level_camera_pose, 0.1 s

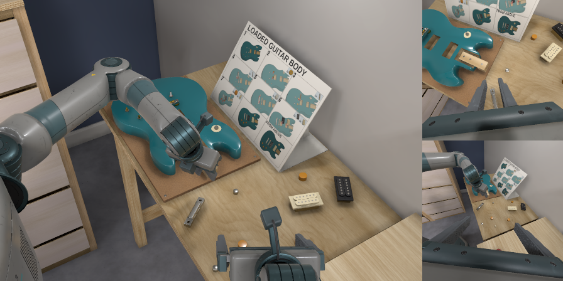R 82 732 492, -4 67 74, 100 3 3, 128. L -22 990 890, 21 90 38, 89 -1 -46, 33. Base. Camera 1101, -1 70 72, 100 1 0
R521683373496567574600503503128 L495747473521590538589499454033 B500500500

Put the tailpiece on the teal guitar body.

L487756460517591539592500460033
